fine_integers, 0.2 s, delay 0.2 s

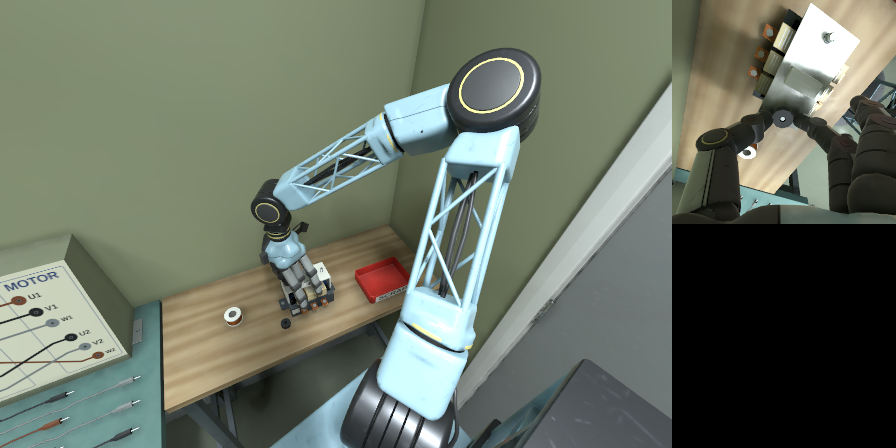R 518 -44 971, -1 0 -100, -97 -24 1, 26, tips 0 -27 176, 30 95 176, 0 22 178, -30 95 176. Camera 8 153 1648, 61 -44 -66, -59 -81 0
51782,-4423,97056,24720,-19253,-169,2619,0,-2708,17597,3034,9481,17601,0,2241,17822,-3034,9472,17608

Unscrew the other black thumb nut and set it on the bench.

51838,-4431,97253,16604,-26549,-302,4137,0,-3526,17604,3034,11624,16393,0,2945,17821,-3034,11624,16395
